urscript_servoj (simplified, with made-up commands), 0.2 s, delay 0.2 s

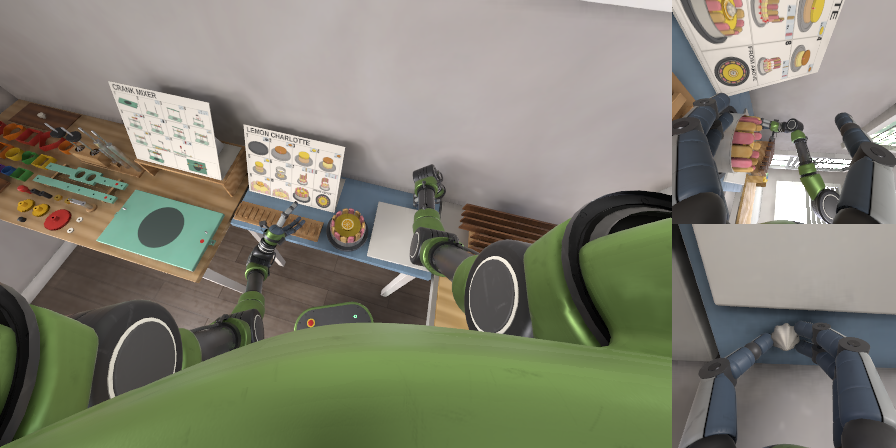R joints 21 23 54 -40 -70 -83, 558 -471 18, 10 0 -99, 24 97 3, 23, tips 0 -20 145, 12 20 147, -12 20 146. L joints 6 -1 54 141 -92 41, 511 81 152, 66 -75 1, 0 1 100, 116, tips 0 67 146, 12 -66 147, -12 -65 147. Torso joints 770. Base. Camera 94 -9 933, 41 -6 -91, -14 -99 0
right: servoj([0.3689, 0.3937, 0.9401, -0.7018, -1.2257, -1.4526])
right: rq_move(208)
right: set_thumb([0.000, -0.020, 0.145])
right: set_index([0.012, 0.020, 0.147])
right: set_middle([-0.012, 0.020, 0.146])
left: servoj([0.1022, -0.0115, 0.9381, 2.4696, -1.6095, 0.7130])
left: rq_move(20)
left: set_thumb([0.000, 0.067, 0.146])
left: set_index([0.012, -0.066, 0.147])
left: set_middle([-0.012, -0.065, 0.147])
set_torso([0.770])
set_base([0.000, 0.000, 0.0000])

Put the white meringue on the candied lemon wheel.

right: servoj([0.3674, 0.3849, 0.9722, -0.6970, -1.2443, -1.4670])
right: rq_move(238)
right: set_thumb([0.000, -0.017, 0.144])
right: set_index([0.012, 0.017, 0.146])
right: set_middle([-0.012, 0.018, 0.145])
left: set_middle([-0.012, -0.066, 0.147])
set_base([0.000, 0.000, -0.0001])
